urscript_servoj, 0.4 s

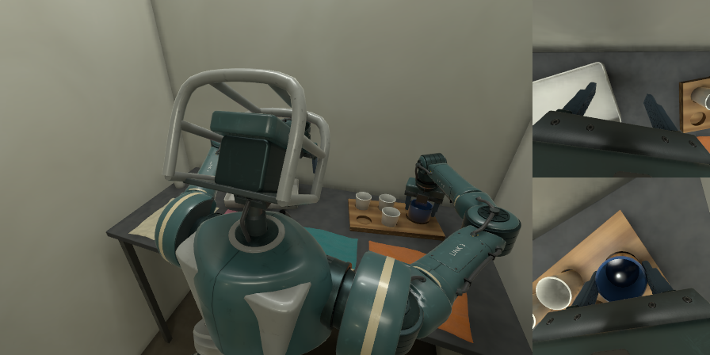R joints 96 31 -96 58 -92 79 -148, 651 -263 56, 23 -3 -97, -8 -100 1, 71. L joints 110 23 -107 58 104 -82 29, 632 180 137, 21 -1 -98, -8 -100 0, 85. Torso joints 254. Base. Camera -251 -219 635, 72 49 -49, 53 -84 -6
servoj([1.6758, 0.5410, -1.6776, 1.0064, -1.6028, 1.3776, -2.5893]) # right
rq_move(92) # right
servoj([1.9150, 0.3956, -1.8647, 1.0156, 1.8170, -1.4286, 0.5053]) # left
rq_move(59) # left
set_torso([0.254])
set_base([0.000, 0.000, 0.0000])

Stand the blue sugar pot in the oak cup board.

servoj([1.6666, 0.5431, -1.6793, 1.0110, -1.6065, 1.3680, -2.5854]) # right
rq_move(99) # right
servoj([1.9152, 0.3961, -1.8647, 1.0166, 1.8170, -1.4285, 0.5057]) # left
set_base([0.000, 0.000, 0.0001])
